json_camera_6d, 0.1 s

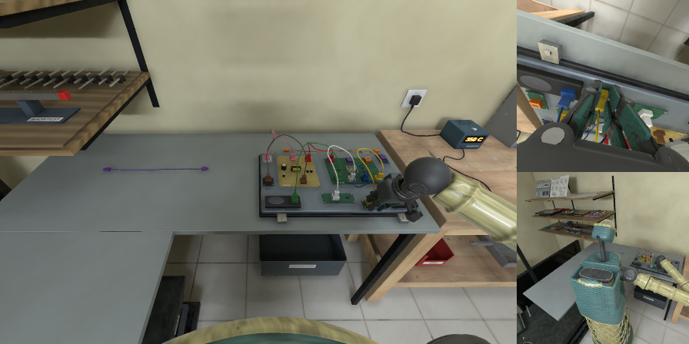R 375 97 724, -2 38 92, -100 -1 -1, 15. Base. Head -12 42. Camera 1488, 0 -74 -67
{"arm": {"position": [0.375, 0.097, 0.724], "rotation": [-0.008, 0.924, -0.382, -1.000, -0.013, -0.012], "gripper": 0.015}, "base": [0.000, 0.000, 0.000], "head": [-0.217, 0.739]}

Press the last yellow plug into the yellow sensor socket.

{"arm": {"position": [0.375, 0.104, 0.730], "rotation": [-0.007, 0.921, -0.390, -1.000, -0.013, -0.014], "gripper": 0.000}, "base": [0.000, 0.000, 0.000], "head": [-0.216, 0.739]}
